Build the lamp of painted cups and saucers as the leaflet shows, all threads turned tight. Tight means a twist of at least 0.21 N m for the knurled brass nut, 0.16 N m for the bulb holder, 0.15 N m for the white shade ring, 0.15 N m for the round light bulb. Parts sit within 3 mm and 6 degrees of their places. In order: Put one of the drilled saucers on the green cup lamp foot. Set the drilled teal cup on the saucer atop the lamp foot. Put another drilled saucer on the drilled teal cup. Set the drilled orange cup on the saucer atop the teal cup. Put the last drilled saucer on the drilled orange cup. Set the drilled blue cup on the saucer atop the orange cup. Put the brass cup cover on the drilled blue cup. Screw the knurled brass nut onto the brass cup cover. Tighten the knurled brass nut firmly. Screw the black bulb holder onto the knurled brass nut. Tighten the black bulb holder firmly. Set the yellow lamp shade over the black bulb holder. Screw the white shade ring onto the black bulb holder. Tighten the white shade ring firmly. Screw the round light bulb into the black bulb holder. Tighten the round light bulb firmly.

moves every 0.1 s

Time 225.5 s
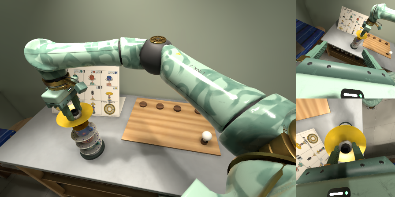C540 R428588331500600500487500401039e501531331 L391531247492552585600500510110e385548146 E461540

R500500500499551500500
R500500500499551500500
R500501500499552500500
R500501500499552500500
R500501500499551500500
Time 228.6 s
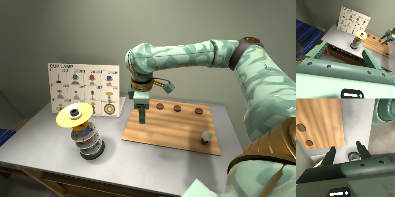C540 R493592335500600500503500400064e563534341 L391530247492552585600500510110e385548146 E461540

R552514502500470499500
R551514502500470500500
R551514502500470500500
R551513502500470499500
R551513502500470499500
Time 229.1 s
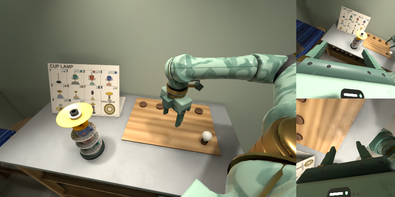C540 R521600337500600499558499418064e591540328 L391530247492552585600500510110e385548146 E461540

R551513502501470499500
R550513502501470499500
R550512502500470500500e532498460
R550513502500470500500e529501458
R549515502500470500500e522503461
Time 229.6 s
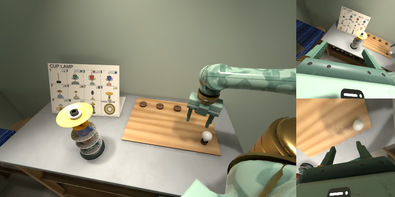C540 R549607338500600499593500463064e610540306 L391530247492552585600500510110e385548146 E461540

R547519502501469499500e518503464
R538529502501469499500e511504476
R527536502500471500500e505506488
R515534501500478500500
R505525501501486500500
